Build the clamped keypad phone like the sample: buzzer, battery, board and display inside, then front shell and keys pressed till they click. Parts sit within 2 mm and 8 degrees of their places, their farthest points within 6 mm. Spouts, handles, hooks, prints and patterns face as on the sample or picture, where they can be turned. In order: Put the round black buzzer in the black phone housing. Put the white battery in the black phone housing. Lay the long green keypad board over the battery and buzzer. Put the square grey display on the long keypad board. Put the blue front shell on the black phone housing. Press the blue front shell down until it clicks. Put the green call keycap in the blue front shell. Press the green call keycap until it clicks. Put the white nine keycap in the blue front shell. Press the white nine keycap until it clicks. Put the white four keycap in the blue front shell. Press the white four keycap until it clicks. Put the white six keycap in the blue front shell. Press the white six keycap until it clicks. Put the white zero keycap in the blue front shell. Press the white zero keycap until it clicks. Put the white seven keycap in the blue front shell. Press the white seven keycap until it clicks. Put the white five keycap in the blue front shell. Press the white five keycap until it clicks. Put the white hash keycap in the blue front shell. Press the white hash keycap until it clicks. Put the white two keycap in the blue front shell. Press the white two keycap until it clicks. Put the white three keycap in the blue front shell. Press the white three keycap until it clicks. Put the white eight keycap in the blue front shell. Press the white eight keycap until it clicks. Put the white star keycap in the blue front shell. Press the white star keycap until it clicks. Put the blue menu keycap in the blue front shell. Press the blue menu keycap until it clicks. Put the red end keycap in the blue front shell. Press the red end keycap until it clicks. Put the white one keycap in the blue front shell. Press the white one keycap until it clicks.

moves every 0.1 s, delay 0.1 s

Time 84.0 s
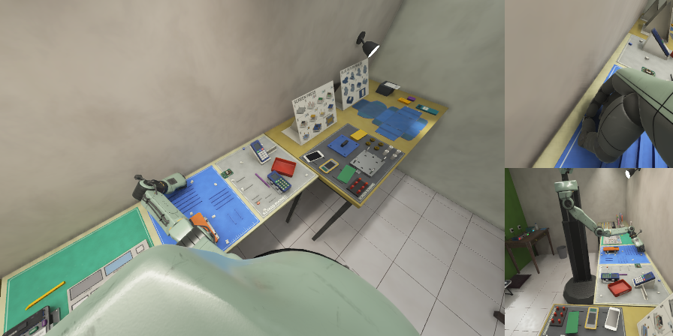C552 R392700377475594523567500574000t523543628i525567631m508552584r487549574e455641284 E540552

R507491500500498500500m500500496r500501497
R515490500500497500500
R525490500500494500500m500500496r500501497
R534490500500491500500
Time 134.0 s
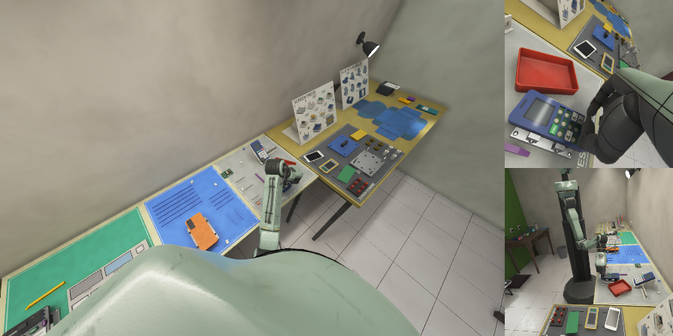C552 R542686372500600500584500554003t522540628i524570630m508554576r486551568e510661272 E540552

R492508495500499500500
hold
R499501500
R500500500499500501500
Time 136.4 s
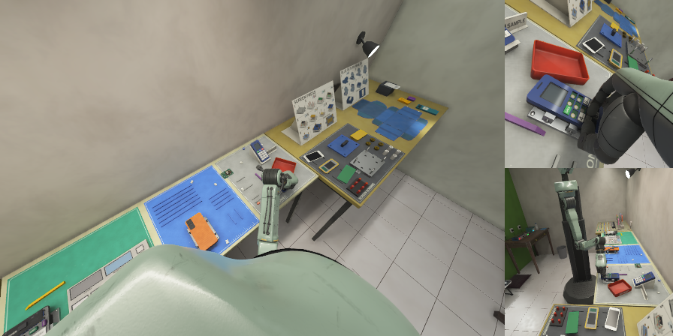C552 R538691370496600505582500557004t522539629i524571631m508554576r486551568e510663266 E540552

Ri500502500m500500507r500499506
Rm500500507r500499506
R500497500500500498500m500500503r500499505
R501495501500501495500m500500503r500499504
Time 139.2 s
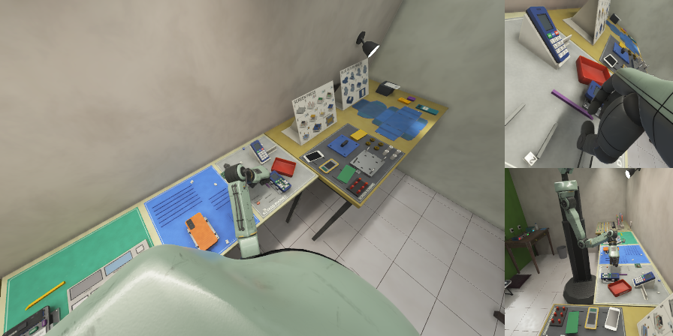C552 R501687374506600504576493565005t522539629i524574631m508553589r486549580e499661271 E540552

R449505503498495502500
R450505503499495503500
R450504502499495503500
R450504502499494502500
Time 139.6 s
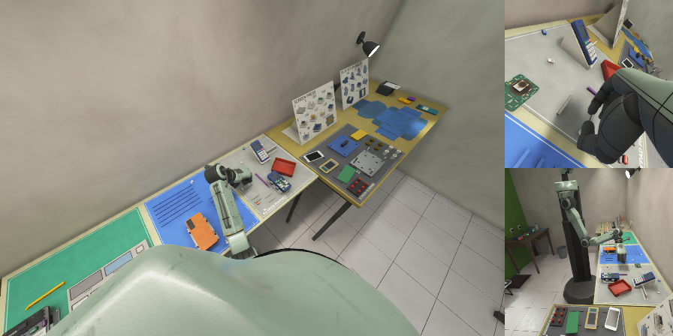C552 R478689375503600502571496571005t522539628i524574631m508553589r486549580e492659274 E540552

R450505503499494502500
R453506503498495502500
R456506503499496502500
R465508502499497501500
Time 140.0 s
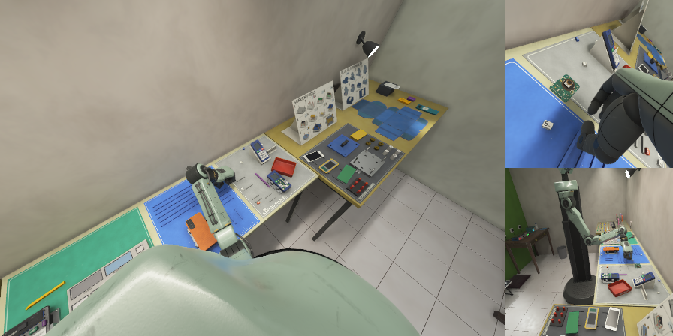C552 R457691376501600501565499576005t522539628i524574631m508553589r486549580e484656279 E540552

R474510500499497501500
R483509501
R491508500500499501500
R497504500
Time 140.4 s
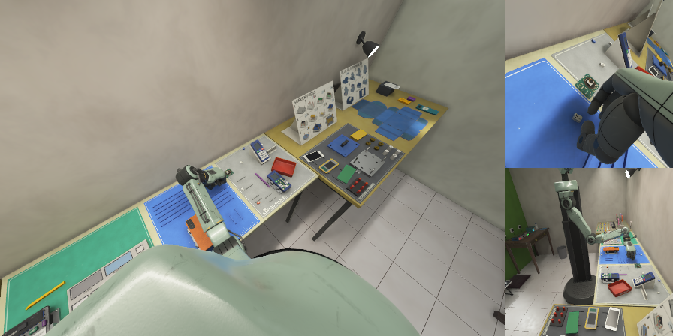C552 R448695376500600500563500578005t522539628i524574631m508553589r486549580e480654280 E540552

hold
hold
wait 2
R500502503500501500500
R499505505500502500500
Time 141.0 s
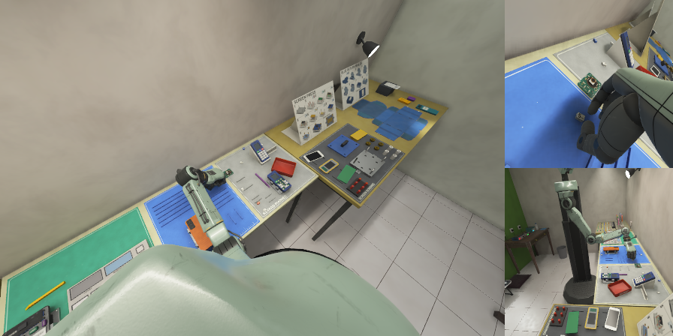C552 R448696377500600500564500577005t522539628i524574631m508553589r486549580e480654281 E540552

R499506507500502500500
R499505506500502500500
R500505503
R500505501
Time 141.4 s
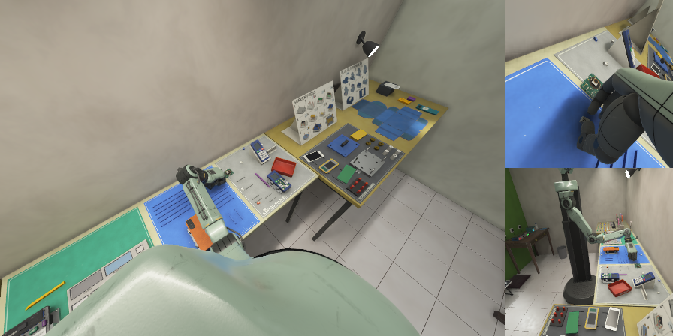C552 R448699379500600500566500576005t522539628i524574631m508553589r486549580e479653283 E540552

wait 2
Rt500501500i500498500
R500501500i500498499r500500499
Rt500503499i500497499m500500497r500500497
Rt500502500i500498500m500500501r500499500
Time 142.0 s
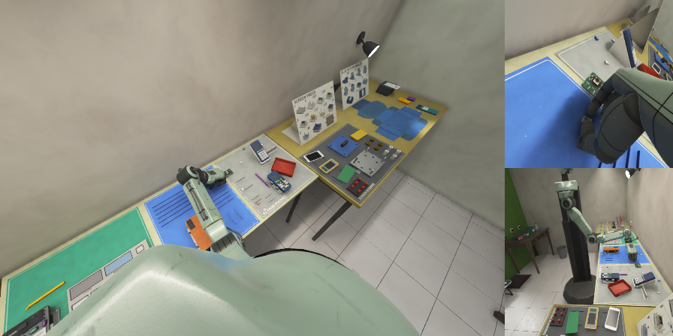C552 R448700379500600500566500576004t522540628i524573630m508553589r486549579e479653283 E540552

Rt500504501i501496501r500500501
Rt500503501i501496501
Rt500504500i501495500
Rt500504500i500495500
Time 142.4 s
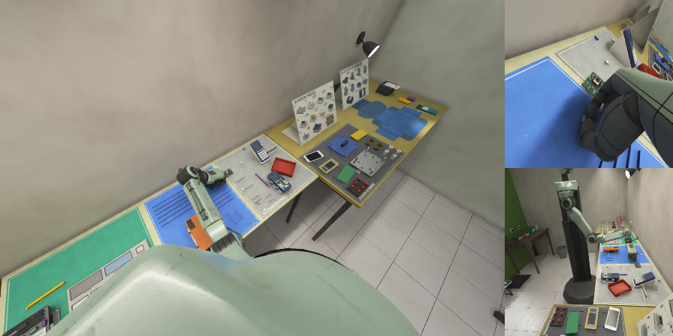C552 R448700379500600500566500576000t522544629i525568631m508553590r486548580e479653283 E540552

Rt500501499i500498499m500500499
Rt500503497i500496497m500500496r500500497
Rt501504496r500500496
Rt501505497i501495497m500500496
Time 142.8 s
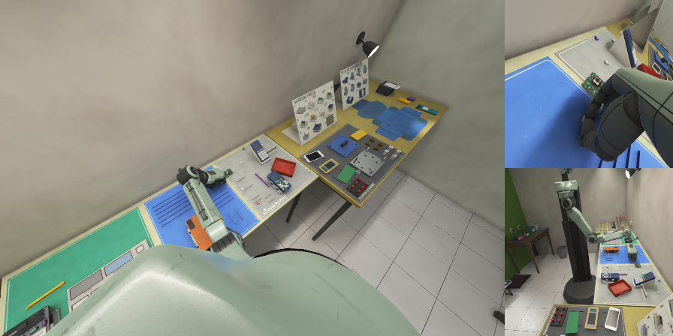C552 R448700379500600500566500576000t522543629i524568631m508553587r486549578e479653283 E540552

R500499500m500500496r500500497
R500496500m500500496r500500497
R501492500m500500496r500500497
R507490499500497500500m500500496r500501497
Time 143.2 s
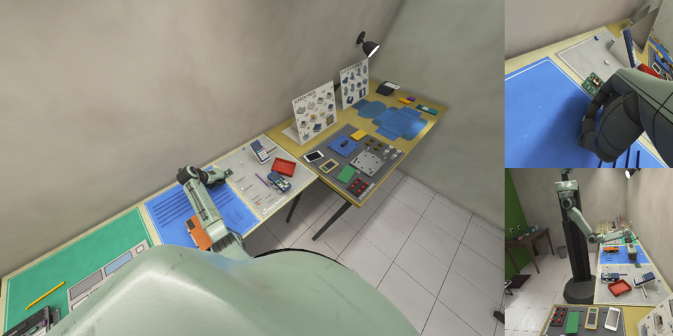C552 R448698379500600500565500576000t522543629i525568631m508553582r486549574e479653283 E540552

R514490499500494500500m500500496r500501497
R524490499500491500500
R533490499500487500500m500501497r500501497
R541492499500484500500
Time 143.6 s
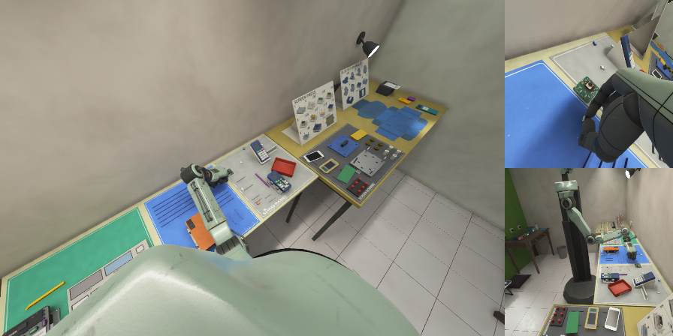C552 R456694379500600500557500582000t522543629i525568631m508553578r486550570e486656278 E540552

R546493499500482500500
R547494498500481500500r500501499
R547495498500481500500
R547495499500481500500
